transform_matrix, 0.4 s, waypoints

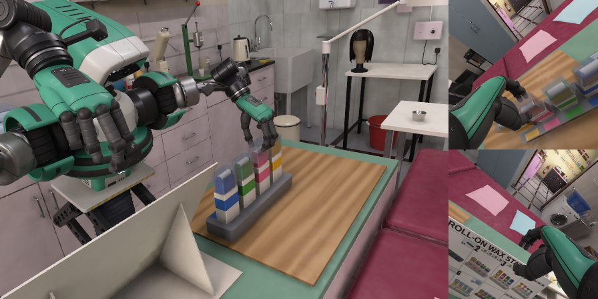R 522 -281 359, 1 0 -100, 100 -1 1, 38, tips 15 20 125, 24 73 125, 6 73 126, -10 41 66, -21 39 59. L 477 191 185, 1 0 -100, -100 1 -1, 28, tips 14 -26 124, 23 -69 125, 6 -69 125, -10 -43 56, -22 -41 51. Base. Camera 929 -510 546, -58 71 -40, 79 60 -9
right matrix: 0.009 1.000 0.011 0.522 1.000 -0.009 -0.002 -0.281 -0.002 0.011 -1.000 0.359; gripper: 0.038; thumb: 0.015 0.020 0.125; index: 0.024 0.073 0.125; middle: 0.006 0.073 0.126; ring: -0.010 0.041 0.066; little: -0.021 0.039 0.059
left matrix: -0.008 -1.000 0.013 0.477 -1.000 0.008 -0.003 0.191 0.003 -0.013 -1.000 0.185; gripper: 0.028; thumb: 0.014 -0.026 0.124; index: 0.023 -0.069 0.125; middle: 0.006 -0.069 0.125; ring: -0.010 -0.043 0.056; little: -0.022 -0.041 0.051
base: 0.000 0.000 0.000

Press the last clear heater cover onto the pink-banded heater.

right thumb: 0.015 0.021 0.125; little: -0.021 0.039 0.060
left matrix: -0.008 -1.000 0.013 0.478 -1.000 0.008 -0.003 0.191 0.003 -0.013 -1.000 0.161; gripper: 0.013; thumb: 0.017 -0.054 0.114; index: 0.022 -0.055 0.121; middle: 0.005 -0.057 0.121; ring: -0.011 -0.043 0.056; little: -0.021 -0.040 0.051
